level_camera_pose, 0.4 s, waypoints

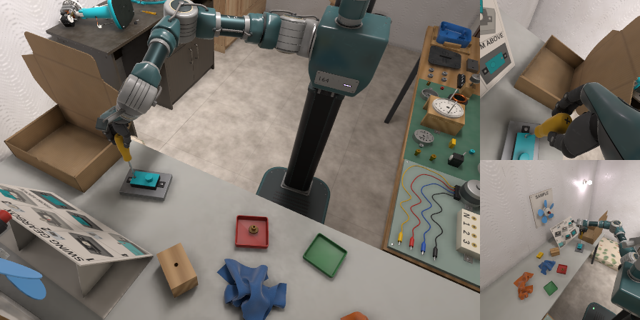R -310 648 607, 2 100 -3, -87 3 50, 22, tips 15 27 124, 24 63 125, 6 64 125, -10 43 56, -22 42 51. Base. Camera 1645, 4 76 65, 100 -5 0
R423662402502600497413503550022t500500500i500500500m500500500r500500500l500500500 B500500500

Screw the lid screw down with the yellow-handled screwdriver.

R422662401504600499407503464007t502521494i498489496m500491497r500500501l501499501
